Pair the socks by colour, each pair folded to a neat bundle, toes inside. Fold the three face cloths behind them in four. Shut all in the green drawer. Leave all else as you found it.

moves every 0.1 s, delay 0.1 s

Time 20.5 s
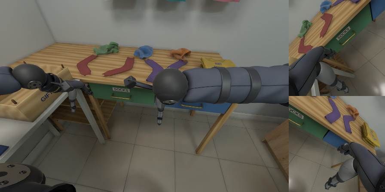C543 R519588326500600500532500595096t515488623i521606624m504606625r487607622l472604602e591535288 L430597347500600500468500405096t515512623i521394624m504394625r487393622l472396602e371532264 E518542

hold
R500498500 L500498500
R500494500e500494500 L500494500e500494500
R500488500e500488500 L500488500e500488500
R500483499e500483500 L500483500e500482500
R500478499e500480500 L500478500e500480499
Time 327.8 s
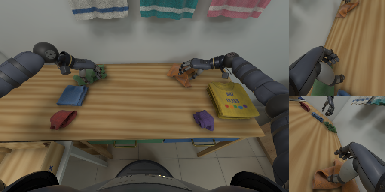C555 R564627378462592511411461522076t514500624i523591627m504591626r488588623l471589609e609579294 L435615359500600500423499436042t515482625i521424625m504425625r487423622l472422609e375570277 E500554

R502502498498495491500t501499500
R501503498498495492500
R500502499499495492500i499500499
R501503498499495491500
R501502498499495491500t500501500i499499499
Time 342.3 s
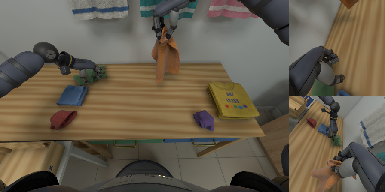C555 R517558354499600499403499525002t516532625i522550626m502550625r487547622l472549609e600538306 L435615359500600500423499436042t515482625i521424625m504425625r487423622l472422609e375570277 E500554

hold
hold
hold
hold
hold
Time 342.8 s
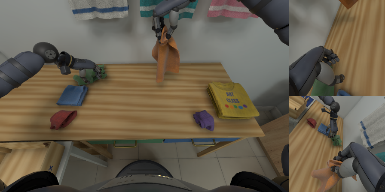C555 R517558354499600499403499525002t516532625i522550626m502550625r487547622l472549609e600538306 L435615359500600500423499436042t515482625i521424625m504425625r487423622l472422609e375570277 E500554

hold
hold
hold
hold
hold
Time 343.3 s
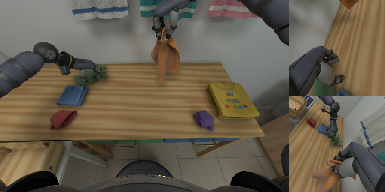C555 R517558354499600499403499525002t516532625i522550626m502550625r487547622l472549609e600538306 L435615359500600500423499436042t515482625i521424625m504425625r487423622l472422609e375570277 E500554

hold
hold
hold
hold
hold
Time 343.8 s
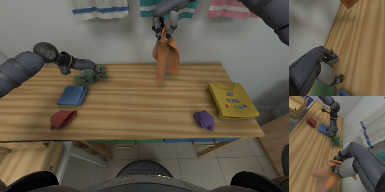C555 R517558354499600499403499525002t516532625i522550626m502550625r487547622l472549609e600538306 L435615359500600500423499436042t515482625i521424625m504425625r487423622l472422609e375570277 E500554

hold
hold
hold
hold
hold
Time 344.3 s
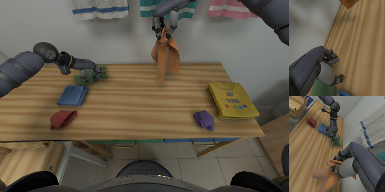C555 R517558354499600499403499525002t516532625i522550626m502550625r487547622l472549609e600538306 L435615359500600500423499436042t515482625i521424625m504425625r487423622l472422609e375570277 E500554

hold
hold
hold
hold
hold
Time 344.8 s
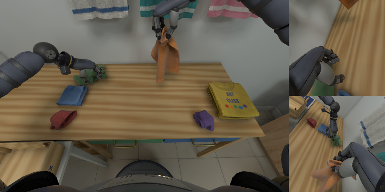C555 R517558354499600499403499525002t516532625i522550626m502550625r487547622l472549609e600538306 L435615359500600500423499436042t515482625i521424625m504425625r487423622l472422609e375570277 E500554

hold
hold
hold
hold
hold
